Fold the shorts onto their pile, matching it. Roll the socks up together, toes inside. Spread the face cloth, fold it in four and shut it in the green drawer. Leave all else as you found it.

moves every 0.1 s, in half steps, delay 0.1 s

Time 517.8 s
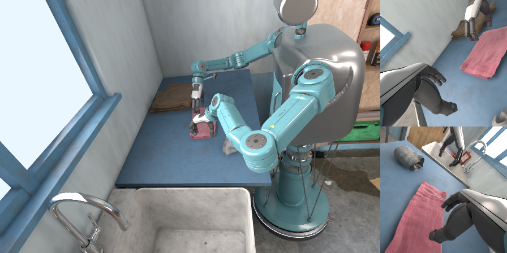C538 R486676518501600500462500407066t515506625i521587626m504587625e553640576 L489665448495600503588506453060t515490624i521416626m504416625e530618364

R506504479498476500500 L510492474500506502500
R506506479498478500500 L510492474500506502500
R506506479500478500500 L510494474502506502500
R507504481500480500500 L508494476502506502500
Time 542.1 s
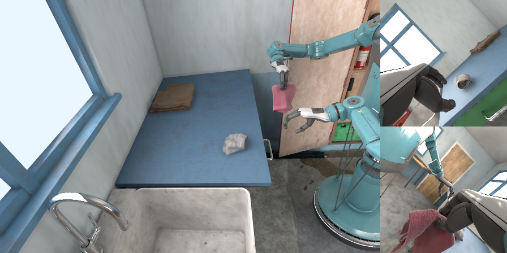C538 R596656507496591459491459409004t515532625i522551626m504552627e662640566 L582663436444582511580557485044t515483624i521423625m504424625e626637353

hold
hold
hold
hold
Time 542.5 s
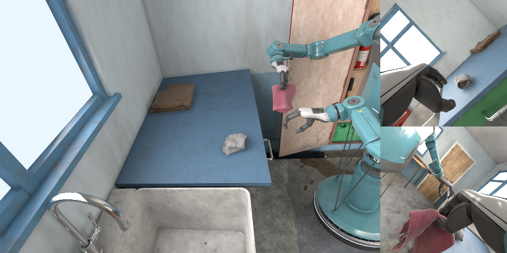C538 R596656507496591459491459409004t515532625i522551626m504552627e662640566 L582663436444582511580557485044t515483624i521423625m504424625e626637353

hold
hold
hold
hold
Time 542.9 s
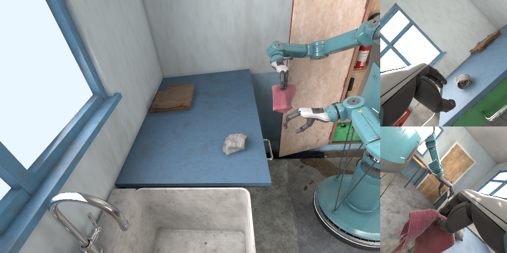C538 R596656507496591459491459409004t515532625i522551626m504552627e662640566 L582663436444582511580557484044t515483624i521423625m504424625e626637353

hold
hold
L501514506500500502500
L502530514501498504500
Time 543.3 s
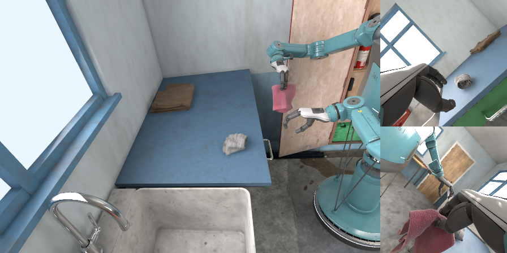C538 R596656507496591459491459409004t515532625i522551626m504552627e662640566 L582663436443582511580558485044t515483624i521423625m504424625e626637353

L505540520501498506500
L505544522501498506500
L503548522501498508500
L503550522501498508500e506528527
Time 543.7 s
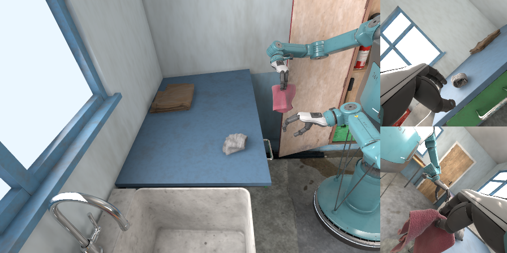C538 R596656507496591459491459409004t515532625i522551626m504552627e662640566 L583671440440579510578561486044t515483624i521423625m504424625e627643357

L503552524503498508500e506526529
L503552524503498506500e508528529
L503552524501498506500e510530531
L503552522501498508500e511530533
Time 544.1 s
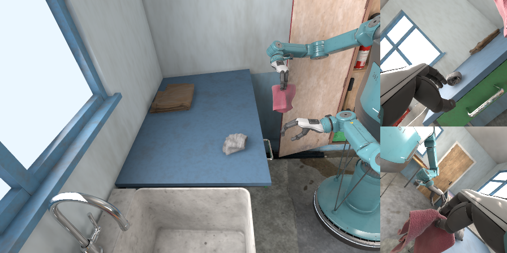C538 R596656507496591459491459409004t515532625i522551626m504552627e662640566 L583683445436576510575565488044t515483624i521423625m504424625e629650363

L499550522501498506500
L497550523501498504500
L493546523501498504500
L491544521501500504500
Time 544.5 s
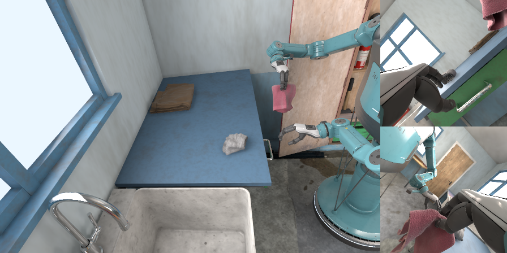C538 R595656507496591459491459409004t515532625i522551626m504552627e662640566 L583694450432573510572569490044t515483624i521423625m504424625e631656371

L490538517501500504500
L492534515501500504500e502510528
L495518509
L499504504
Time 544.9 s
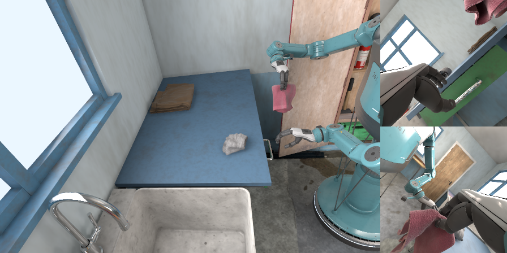C538 R596656507496591459491459409004t515532625i522551626m504552627e662640566 L581701454430571510570571490044t515483624i521423625m504424625e633659377

L500500500
hold
hold
hold
L500500498
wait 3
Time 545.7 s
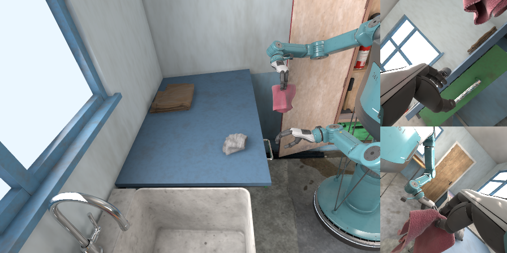C538 R596656507496591459491459409004t515532625i522551626m504552627e662640566 L581701454430571510570571490044t515483624i521423625m504424625e633659378

L488508502t500495500i500505500m500505500
L478520505
L475524507t500499500i500501500m500501500
L475526507t500490498i500506499m500503499
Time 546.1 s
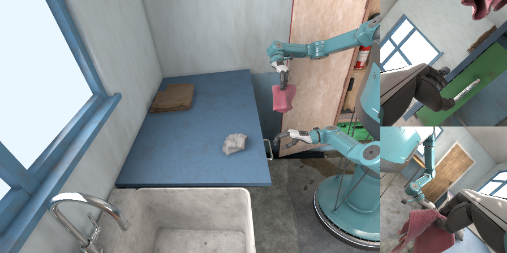C538 R595656507496591459491459409004t515532625i522551626m504552627e662640566 L578704454430571510570571490036t515479624i521427625m504428625e633659379

L473526506t500499500i500501500m500501500
L475526505t500493499i500506499m500503499
L476522505t501485497i500511498m500507499
L478520505t500502501i500499501m500500501
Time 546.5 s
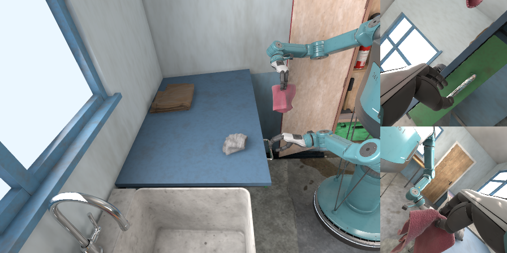C538 R595656507496591459491459409004t515532625i522551626m504552627e662640566 L572710455430571509570571490029t515474623i521431625m504429625e633660383

L480518505i500495501m500498501
L484516502
L486514502i500497500
L488512500t500502500
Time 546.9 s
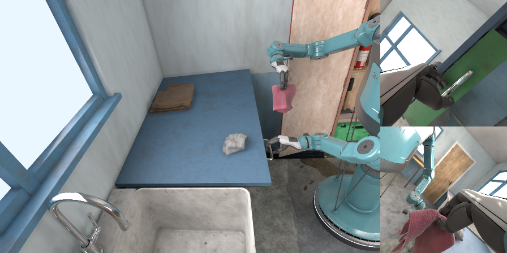C538 R595656507496591459491459409004t515532625i522551626m504552627e662640566 L568714456430571510570571490032t515476624i521429625m504429625e633661387

L490510501
L494508501
L496504501
hold
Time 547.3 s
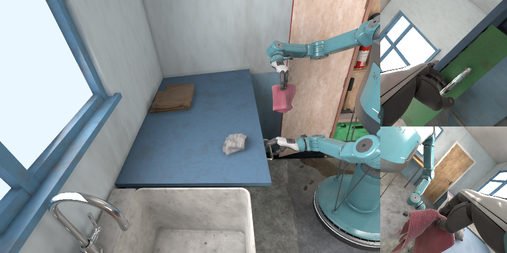C538 R596656507496591459491459409004t515532625i522551626m504552627e662640566 L566716456430571510570571490034t515477624i521429625m504429625e633661389

hold
Lt500495500i500505500m500505500
hold
Lt500495500i500505500m500505500
Lt500496500i500505500m500505500
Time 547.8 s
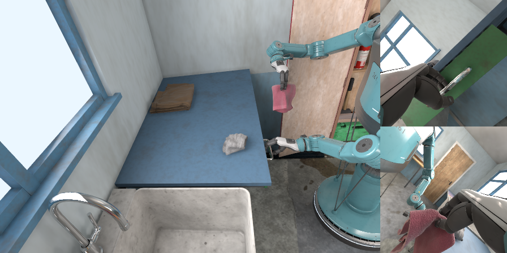C538 R595656507496591459491459409004t515532625i522551626m504552627e662640566 L566716456430571510570571490026t515474624i521433625m504433625e633661389

Lt500496500i500505500m500505500
Lt500496500i500505500m500505500
Lt500496500i500505500m500505500
Lt500496500i500505500m500505500
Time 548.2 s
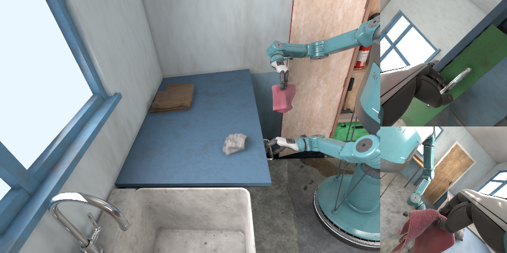C538 R596656507496591459491459409004t515532625i522551626m504552627e662640566 L566716456430571510570571490016t515469624i521438625m504439625e633661389

Lt500496500i500505500m500505500
Lt500496500i500506500m500505500
Lt500496500i500506500m500505500
Lt500495500i500506500m500505500
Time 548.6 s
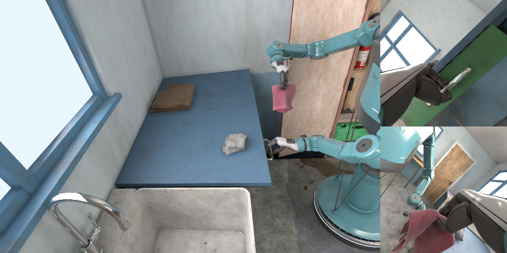C538 R596656507496591459491459409004t515532625i522551626m504552627e662640566 L566716456430571510570571490005t516465624i521444626m504444626e633661389

Lt500499500i500503500m500501500
Lt500491497i499506497m500502498
Lt502478490i499514492m500506496
Lt504465481i498521487m501510493
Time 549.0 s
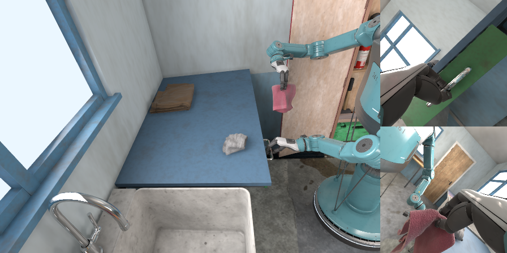C538 R595656507496591459491459409004t515532625i522551626m504552627e662640566 L566716456430571510570571490000t516462624i521450625m504448624e633661389

Lt505465481i498520488m501509495
Li497520489m500507497
Lt505468482
hold
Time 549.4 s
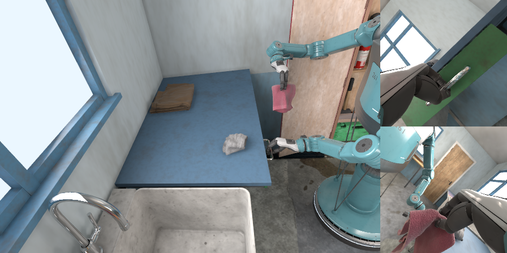C538 R595656507497591459491459409004t515532625i522551626m504552627e662640566 L566717456430571510570571490000t515459623i521451624m504454622e633661389

Lt505467482i498522489
Lm502505497
Lt505466481i498522488m502506497
Li498523487
hold
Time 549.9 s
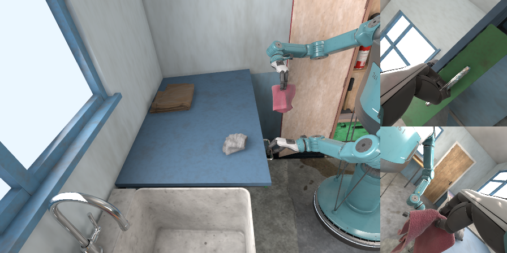C538 R595656507496591459491459409004t515532625i522550626m504552627e662640566 L566716456430571510570571490000t515459623i521451624m505455622e633661390

Lt505465481i498522488
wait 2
L504494501
L506496501
L510496501e496496497
L514496500
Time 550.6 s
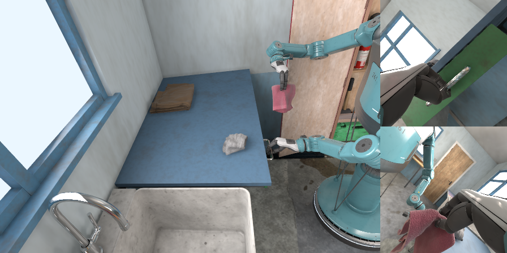C538 R595656507497591459491459409004t515532625i522550626m504552627e662640566 L566716456430570510570571490000t516460623i521451624m507455622e633661389

L518496500
L522496499
L526496498i498524487
L532496498
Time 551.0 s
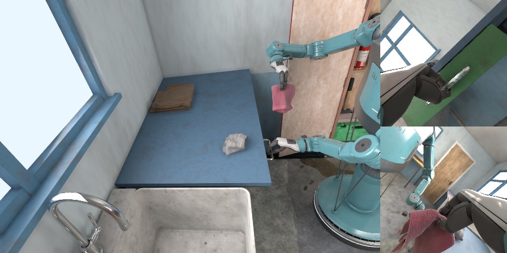C538 R595656508497591459491459409004t515532625i522551626m504552627e662640566 L567716456430570509570571491000t516459623i521450625m507454623e633661389

L536496497
L540496497
L542496496
L538496497
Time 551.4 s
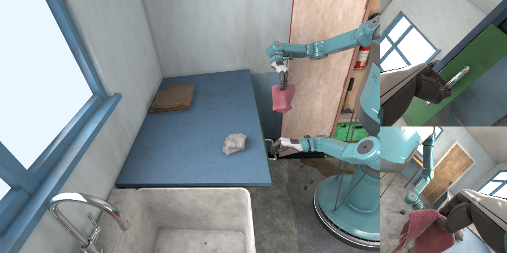C538 R595656507497591459491459409004t515532625i522550626m504552627e662640566 L571716456430571509570571490000t516459623i521450625m507454623e634662388

L532496496
L532496496
L536496495
L538496497t504465480
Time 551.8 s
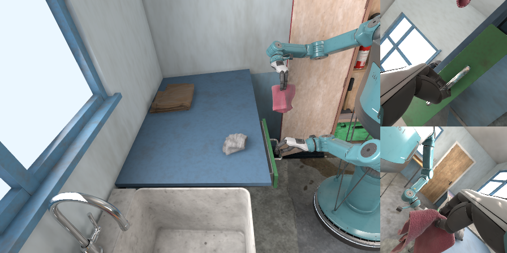C538 R595656507497591459491459409004t515532625i522550626m504552627e662640566 L577716455430570510570571490000t516459623i521450625m507454623e636663385

L540496495e507504489
L542496494e507502489
L542496494e509504489
L544496494
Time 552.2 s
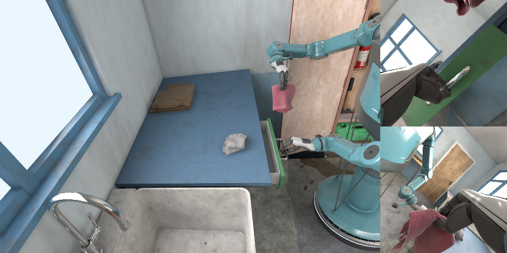C538 R595656507497591459491459409004t515532625i522550626m504552627e662640566 L584716454430570510570571490000t516459623i521450625m507454623e638664383

L546496494
L546496494
L548496494
L548496494
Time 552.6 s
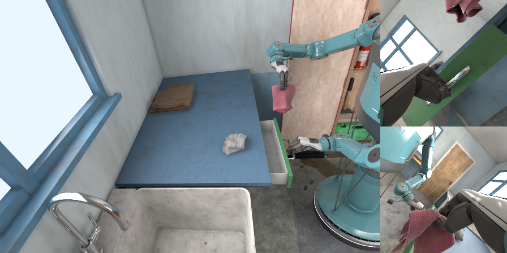C538 R595656507497591459491459409004t515532625i522550626m504552627e662640566 L592716453430570510570571490000t516459623i521450625m507454623e641666381

L548496494
L548496494e511506492
L548496494e511506494
L548496494e515508492
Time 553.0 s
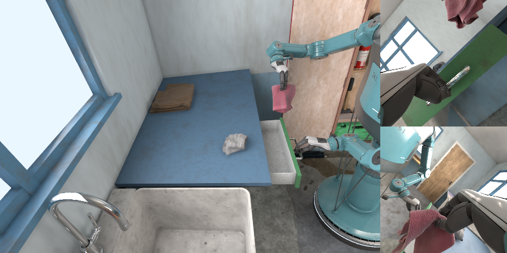C538 R595656507497591459491459409004t515532625i522550626m504552627e662640566 L601716452430570510570571490000t516459623i521450625m507454623e644667380

L548498494e517508492
L546496494e515506494
L543496492e515506494
L539498493e513506494
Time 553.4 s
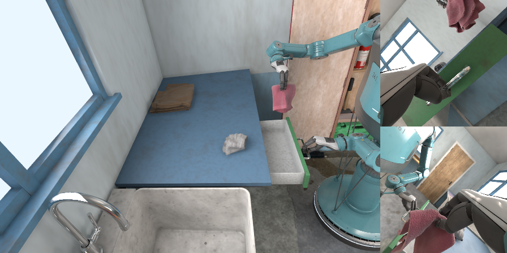C538 R595656507496591459491459409004t515532625i522550626m504552627e662640566 L609716451430570510570571491000t516459623i521450625m507454623e647669379

L527498494
hold
hold
L508496497
hold
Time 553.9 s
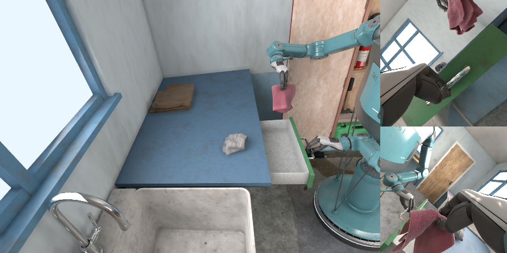C538 R595656507497591459491459409004t515532625i522550626m504552627e662640566 L612716451430570510570571490000t516459623i521450625m507454623e649670379

hold
L510498497
L514498496
L516496496
L514496496
hold
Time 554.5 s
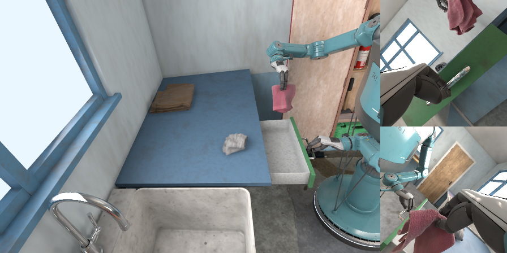C538 R595656507497591459491459409004t515532625i522550626m504552627e662640566 L613716450430570510570571490000t516459623i521450625m507454623e649670379

hold
L512498496
L518498496
L520496495
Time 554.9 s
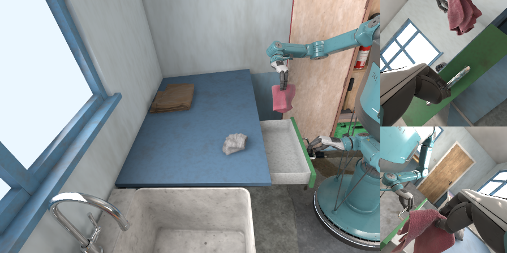C538 R595656507497591459491459409004t515532625i522550626m504552627e662640566 L614716450429570510570571491000t516459623i521450625m507454623e649670379

L520496495
L522498495i498524487
L524498495
L522496495
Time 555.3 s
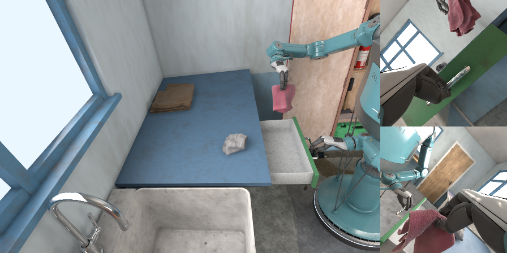C538 R595656508497591459491459409004t515532625i522550626m504552627e662640566 L617716450429570510570571491000t516459623i521450625m507454623e651671378

L520496495
L520498495
L520498495
hold
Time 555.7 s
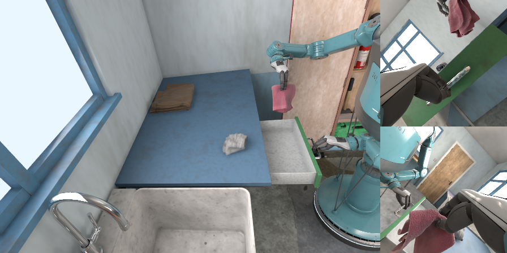C538 R595656507497591459491459409004t515532625i522550626m504552627e662640566 L619716450429570510570571491000t516459623i521450625m507454623e652671378

hold
hold
R498500482
R493500467502500500500
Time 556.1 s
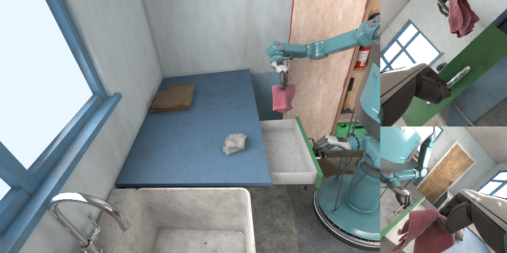C538 R595656507496591459491459409004t515532625i522550626m504552627e662640566 L620716450429570510570571491000t516459623i521450625m507454623e653671378

R492500457
R490500455504502501500
R490500453
R491502451502500500500
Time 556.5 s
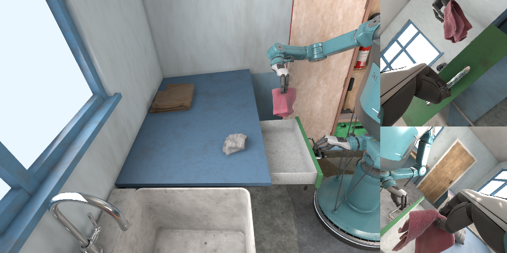C538 R593656498496592461491461408004t515532625i522550626m504552627e658642563 L620716450429570510570571491000t516459623i521450625m507454623e653671378

R491504449502500500500
R489504449504502499500
R489502447504502499500
R489504445
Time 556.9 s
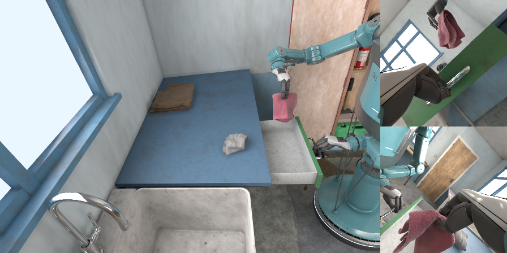C538 R591657487497593463490463408004t515532625i522550626m504552627e653643557 L620716450429570510570571491000t516459623i521450625m507454623e653671378

R489506445502500502500
R489506447504502501500
R489506447506502499500
R489508445506500499500 Lt505465480
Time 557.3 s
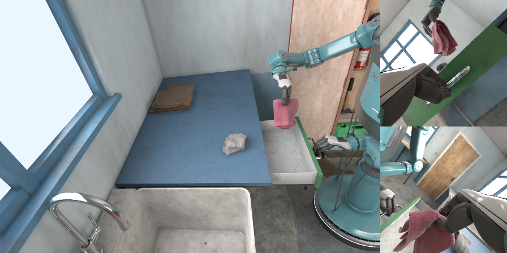C538 R588659476496594466489466407004t515532625i522550626m504552627e648644551 L620716450429570510570571491000t516459623i521450625m507454623e653671378

R488510443506500499500
R488510443504502501500
R486510443504502501500
R488512441506500499500
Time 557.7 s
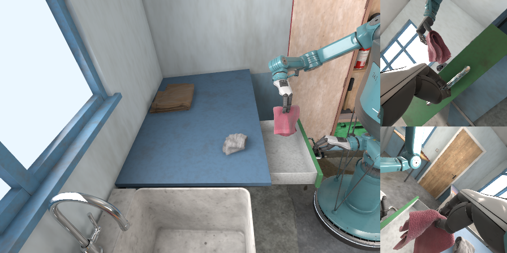C538 R585661464496595470488469406004t515532625i522550626m504552627e642643542 L620716450429570510570571491000t516459623i521450625m507454623e653671378

R488514443506500499500
R489516445506502501500
R489516449506502501500e479490463
R489516451506500499500
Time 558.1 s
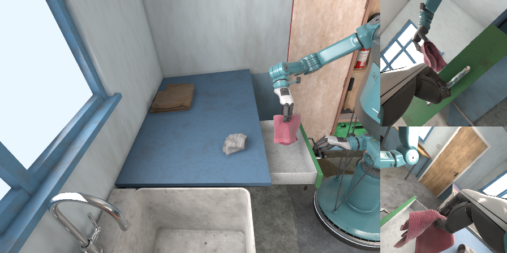C538 R582665452497597474488474404004t515532625i522550626m504552627e637643533 L620716450429570510570571491000t516459623i521450625m507454623e653671378

R490516455504500499500
R492516457504500499500
R495518462506502501500
R495518464506502501500
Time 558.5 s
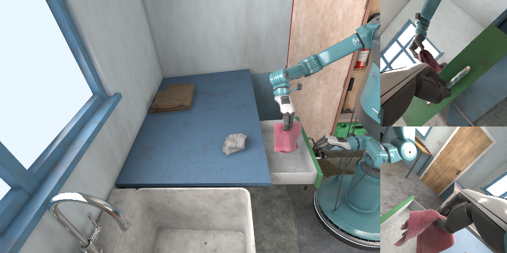C538 R580668442498597478488478403004t515532625i522550626m504552627e633641524 L620716450429570510570571491000t516459623i521450625m507454623e652671378

R498518468506500499500
R498518472506500499500
R497520476506500499500
R497520478506500499500
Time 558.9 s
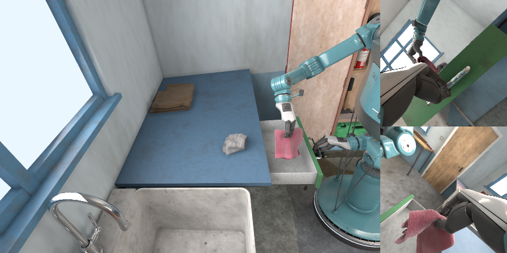C538 R579673436498598482487482402004t515532625i522550625m504551627e632640517 L620716450429570510570571491000t516459623i521450625m507454623e652671378

R499520478506500501500
R499520480506500501500
R500522484506500499500
R498520486506500499500e496490484
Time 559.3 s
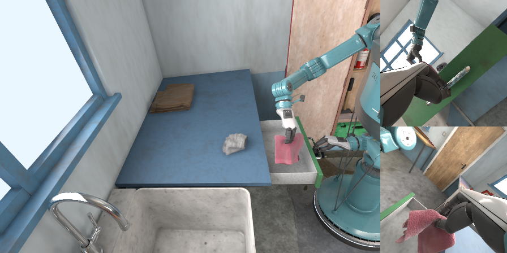C538 R579678432498599486487486402004t515531625i522549625m504551626e631639512 L620716450429570510570571491000t516459623i521450625m507454623e652671378

R500518488e492486489
R501516490504500499500e495490491
R499510494e497494492
R500504498
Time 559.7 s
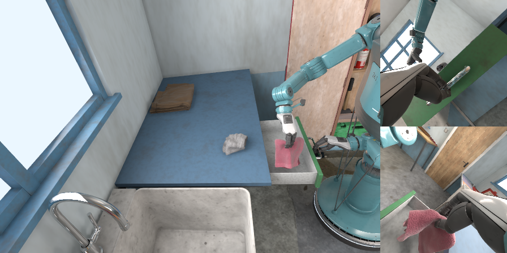C538 R578682430499599489487489401004t515531625i522549625m504551626e630637509 L620716450429570510570571491000t516459623i521450625m507454623e653671378

Lt504464479
hold
hold
hold
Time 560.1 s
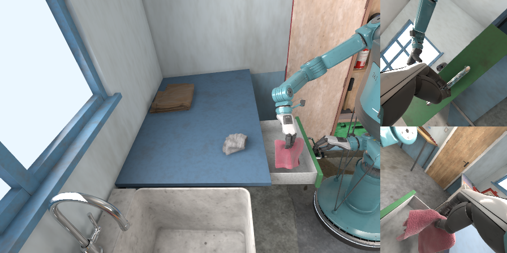C538 R578682430499599490487489401004t515531625i522549625m504551626e630637508 L620716450429570510570571491000t516459623i521450625m507454623e653671378

hold
hold
hold
hold
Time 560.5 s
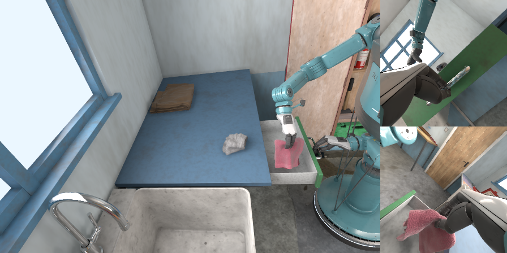C538 R578682430499599489487489401004t515531625i522549625m504551626e630637508 L620716450429570510570571491000t516459623i521450625m507454623e653671378

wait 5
R503510504
R503520508e501504508 Li498523487
R501526510e502502512
R502524514e502502512
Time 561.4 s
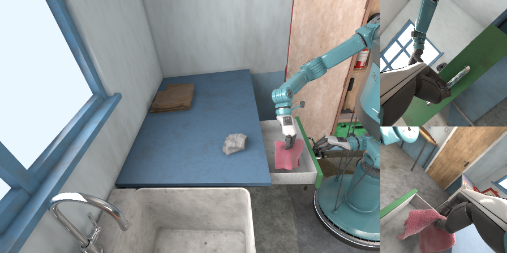C538 R579685431499599489487489401004t515531625i522549625m504551626e630638509 L620716450429570510570571491000t516459623i521450625m507454623e652671378

R502520518 L508496497
R505518522496500501500 Li498523488
R503516526494500501500
R504514532494500501500
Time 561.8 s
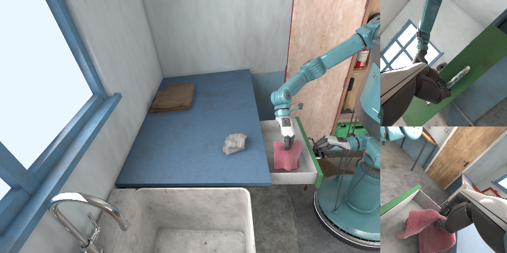C538 R579689435499599488487488402004t515531625i522549625m504551626e631640513 L620716450430570510570571490000t516459623i521450625m507454623e653671378

R505512536494500501500
R505512538492500501500
R503512538492500501500
R505516538494500501500
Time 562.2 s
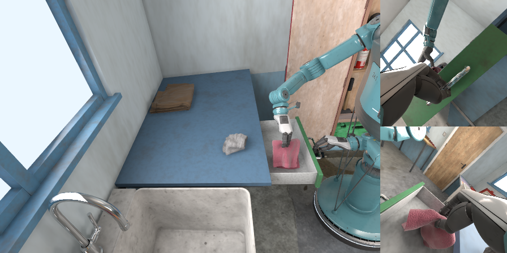C538 R580692443498598482487482402004t515531625i522550625m504551626e634644520 L620716450430570510570571490000t516459623i521450625m507454623e653671378

R505516536494500501500
R505520536492500501500
R503520536492500501500
R505522536494500501500
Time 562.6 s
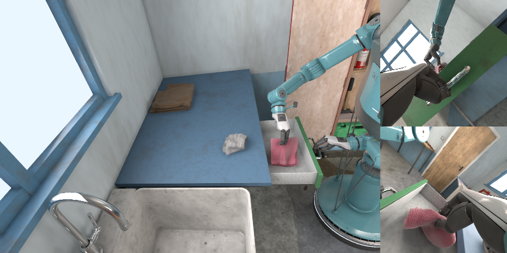C538 R580696450497597477487477404004t515532625i522550625m504552627e638647526 L620716450430570510570571490000t516459623i521450625m507454623e653671378

R505520534494500501500
R505522534494500501500
R504524532494500501500
R504524532494500501500
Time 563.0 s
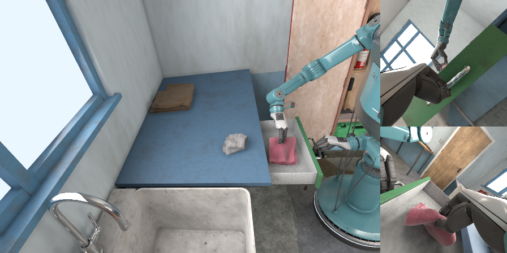C538 R581701458496596473487472405004t515532625i522550626m504552627e642651530 L620716450430570510570571490000t516459623i521450625m507454623e653671378

R504524530494498501500
R504524530494500501500
R504524528494500501500
R504524528494500501500
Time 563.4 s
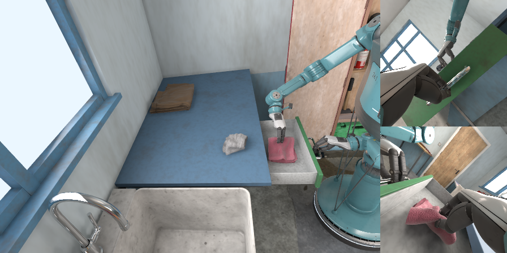C538 R582706464496595468487468406004t515532625i522550626m504552627e645653532 L620716450430570510570571490000t516459623i521450625m507454623e653671378

R503522524494500501500
R505524522496500501500
R505524520496500501500
R502520518494500501500
